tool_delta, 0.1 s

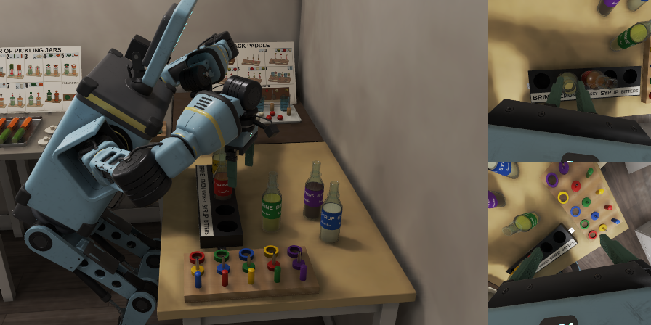R -3 602 1117, -1 100 0, -34 -1 -94, 110. L -66 663 1447, 38 92 -6, -15 0 -99, 25. Base. Camera 861, 0 46 89, 100 -1 0

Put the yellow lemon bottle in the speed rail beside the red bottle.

R500500500 L495500513500500500475 B500500500
